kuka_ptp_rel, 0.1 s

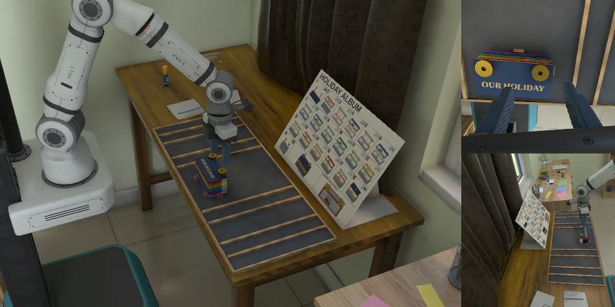R joints 28 17 116 0 48 144, 459 -210 142, 0 0 -100, 14 -99 0, 56. Torso joints 396. Camera -32 -1389 1112, 32 73 -60, 92 -40 1

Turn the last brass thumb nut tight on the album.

PTP_REL {A1 0.06, A2 -2.50, A3 0.18, A4 0.01, A5 2.31, A6 -0.07}
GRIP(79.5)
